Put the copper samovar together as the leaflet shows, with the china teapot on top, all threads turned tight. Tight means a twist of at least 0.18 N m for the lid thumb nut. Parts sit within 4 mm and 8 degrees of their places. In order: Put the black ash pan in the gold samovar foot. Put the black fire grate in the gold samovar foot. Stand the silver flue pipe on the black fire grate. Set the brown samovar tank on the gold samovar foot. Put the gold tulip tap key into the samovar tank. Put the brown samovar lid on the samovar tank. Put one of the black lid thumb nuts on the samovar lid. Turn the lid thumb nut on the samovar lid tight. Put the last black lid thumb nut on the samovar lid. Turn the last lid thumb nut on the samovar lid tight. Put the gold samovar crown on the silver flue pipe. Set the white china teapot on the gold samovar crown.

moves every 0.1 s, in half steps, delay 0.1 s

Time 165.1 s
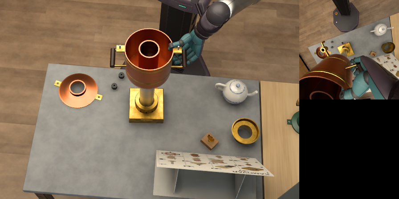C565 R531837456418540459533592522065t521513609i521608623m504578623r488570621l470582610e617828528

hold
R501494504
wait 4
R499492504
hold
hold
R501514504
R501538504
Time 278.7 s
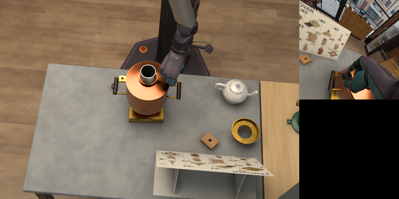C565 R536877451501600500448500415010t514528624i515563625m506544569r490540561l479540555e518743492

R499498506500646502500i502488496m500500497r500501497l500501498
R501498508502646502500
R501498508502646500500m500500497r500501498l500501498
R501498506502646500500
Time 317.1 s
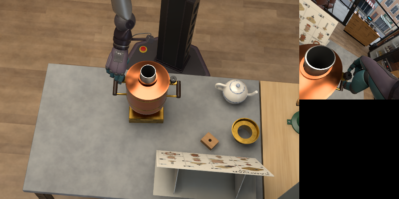C565 R486876454499600501478500402018t515523625i515570625m506543573r490540564l478540557e475746519

hold
Rr500500501l500499501
Rt500506500i500496500l500500501
hold
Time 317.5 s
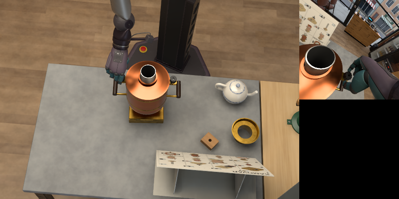C565 R486876454499600501479501402018t515523624i515570625m506543574r490540566l479539559e474747520

R500500502498502500500i500496500
Ri500496500
R500500500500506500500t500500499i500496500
R500498500500518500500t500503499i500498499
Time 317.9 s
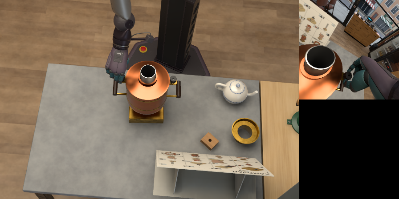C565 R486876454499600500478500402012t515528625i515566625m506543574r490540566l479539560e474747520

R500498500500538500500t501510498i501493498m500501499r500500498l500500498
R500498502500572500500t502516496i502488496m500500497r500500497l501500497e557486441
R498498502500604500500t502517495i502487496
R498498502500628502500t503517495i502487496m500500497r500500497l501501497e590494409
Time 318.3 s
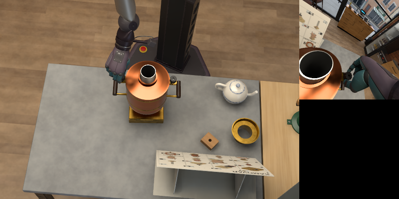C565 R486876453500600500457500410011t514528624i516564625m506543572r490540564l479539558e477746516

R498498502500640502500m500500497r500500497
R499498504501646504500m500500497r500500497l500500498
R499498504500646502500m500500497r500500497l500500498e547534435
R499498506502648502500
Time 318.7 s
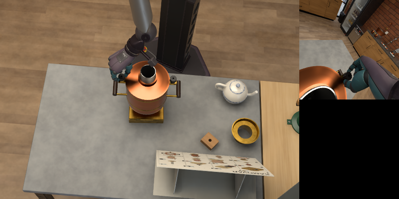C565 R485876453500600499409500459010t514528624i516564625m506543568r490540561l479540555e490745503

R501498506502648502500m500500497r500501497l500501498
R501498506502648500500
R501498506502648500500t504517495i501489497m500500497l500501498
R501498508500648500500m500501498r499501498
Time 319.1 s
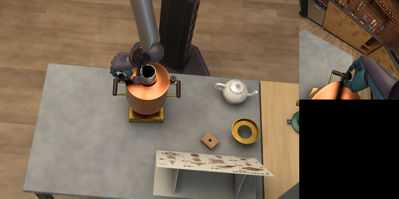C565 R485877453499600499406500534010t514528624i516564625m506543565r491541558l479541553e493752496

R501498506500648500500
R501500506500646500500
R501500506502646498500t503517495m500501499r500502499l500501499
R501498506502638498500
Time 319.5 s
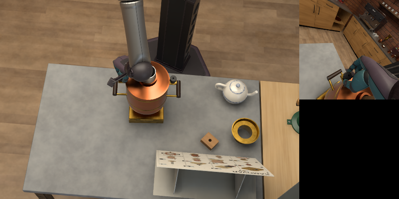C565 R486877454499600499456500590011t515528624i515564625m506544563r490541556l478541551e490762492

R501498504500624498500
R499498504500588498500e458534517
hold
hold
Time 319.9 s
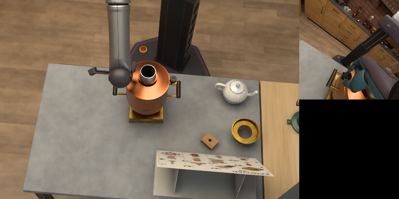C565 R486877454499600500515500599011t516529624i515564625m506545563r490543556l478542551e484769493

R500498502500508500500
hold
hold
R499498504
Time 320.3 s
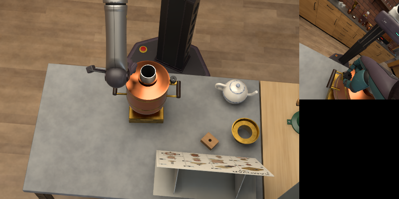C565 R486877454499600500521500598011t516529624i515564625m506545563r490543556l478542551e482770494

Rt501512497i502490497
R499498504500498500500t500504499i500497499
R499498504500494500500t500499500i500501500
R499498504500482500500t500497500i500503500
R501500504500466500500t500497500i500503500
R500500502500432500500
